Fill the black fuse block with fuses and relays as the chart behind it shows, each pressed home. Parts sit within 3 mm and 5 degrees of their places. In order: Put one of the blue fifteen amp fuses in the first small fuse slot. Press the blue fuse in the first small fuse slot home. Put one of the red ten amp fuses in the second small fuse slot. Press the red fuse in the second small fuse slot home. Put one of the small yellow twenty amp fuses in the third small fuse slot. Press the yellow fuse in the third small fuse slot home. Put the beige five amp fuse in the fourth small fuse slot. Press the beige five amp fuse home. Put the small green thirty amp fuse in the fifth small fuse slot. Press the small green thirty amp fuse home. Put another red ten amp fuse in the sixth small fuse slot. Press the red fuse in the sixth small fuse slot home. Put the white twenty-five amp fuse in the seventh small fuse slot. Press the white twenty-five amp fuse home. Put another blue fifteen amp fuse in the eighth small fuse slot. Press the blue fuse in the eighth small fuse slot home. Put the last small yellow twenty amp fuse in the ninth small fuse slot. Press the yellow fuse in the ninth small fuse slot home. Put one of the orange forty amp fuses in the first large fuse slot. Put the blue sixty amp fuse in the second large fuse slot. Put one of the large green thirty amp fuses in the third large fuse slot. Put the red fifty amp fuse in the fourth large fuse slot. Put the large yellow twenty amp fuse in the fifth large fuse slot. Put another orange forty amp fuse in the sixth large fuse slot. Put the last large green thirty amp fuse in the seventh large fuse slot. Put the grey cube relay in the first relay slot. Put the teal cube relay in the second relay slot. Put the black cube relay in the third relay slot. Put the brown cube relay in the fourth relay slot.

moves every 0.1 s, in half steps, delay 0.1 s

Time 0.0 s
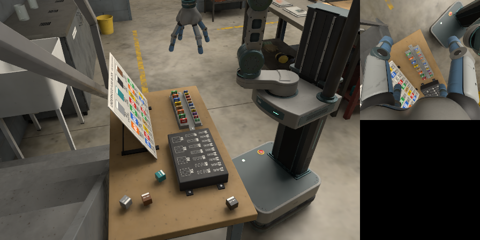C538 R505617538500600500548500412160t500407658i593500658m500593658r407500658e575569534

hold
Ri503500499r497500499
Ri511500495r489500495
Ri518500490r482500490
Ri523500486r477500486
Ri515500490r485500490
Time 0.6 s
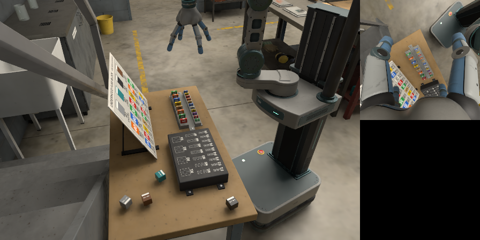C538 R505617538500600500548500412160t500407658i602500654m500593658r398500654e575569534

Ri513500490r487500490
Ri509500492r491500492
hold
hold
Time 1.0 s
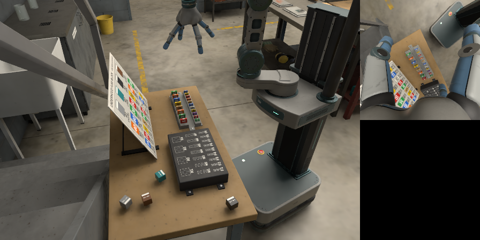C538 R505617538500600500548500412160t500407658i620500641m500593658r380500641e575569534

B500500503
B500500510
B500500520
B500500530
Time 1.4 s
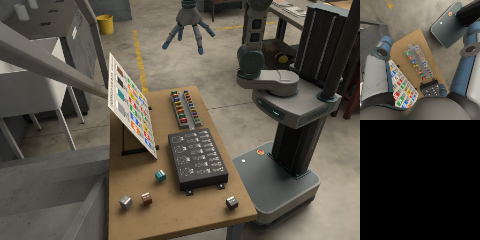C538 R505617536500600500549500413160t500407658i624500638m500593658r376500638e575569533

R501500497 B500500539
B500500548
B500500555
B500500561
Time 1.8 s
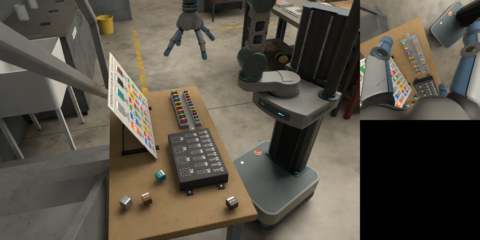C538 R506617520500600500560500420160t500407658i624500638m500593658r376500638e576569527

B500500567
B500500572
R501500497 B500500576
B500500578
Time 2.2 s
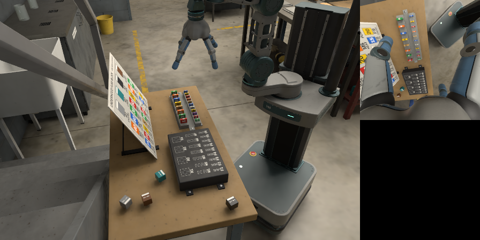C538 R512617495500600500575500434160t500407658i624500638m500593658r376500638e578569517

B500500580
B500500580
B500500579
B500500576
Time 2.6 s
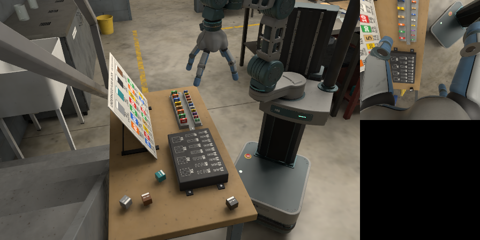C538 R525617467500600500589500455160t500407658i624500638m500593658r376500638e584569505

B500500572
B500500567
B500500562
B500500555
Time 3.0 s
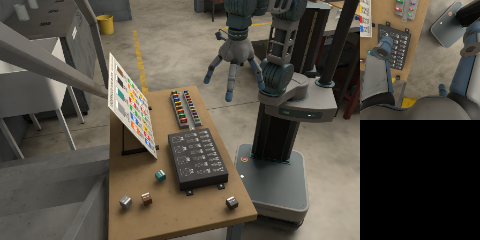C538 R542617447500600500597500475160t500407658i624500638m500593658r376500638e592569496

R498500501 B500500547
B500500539
B500500530
B500500520
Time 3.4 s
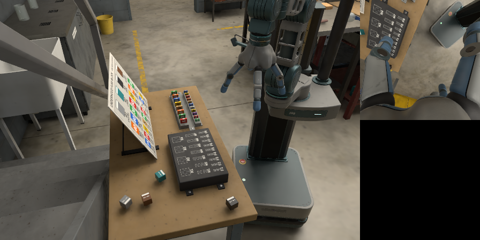C538 R555617436500600500599500489160t500407658i624500638m500593658r376500638e598569491

R498500501 B500500510
B502500503
B509500499
R500500500 B519500499
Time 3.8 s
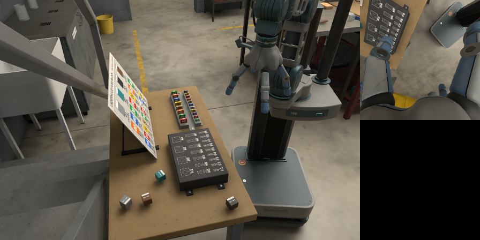C538 R558617434500600500600500491160t500407658i624500638m500593658r376500638e600569490

B528500499
B537500499
B545500499
B552500500
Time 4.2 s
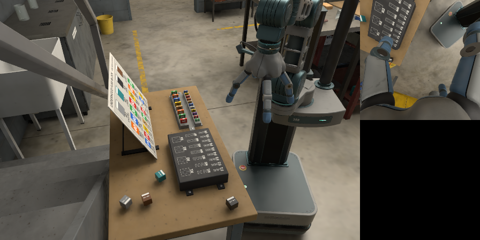C538 R556617420500600500600500491160t500407658i624500638m500593658r376500638e599569478

B558500500
B563500499
B566500499
B567500499
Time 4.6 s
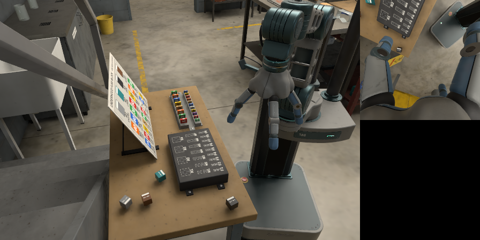C538 R554617394500600500600500491160t500407658i624500638m500593658r376500638e597569453

B567500499
B566500499
B563500499
B559500499
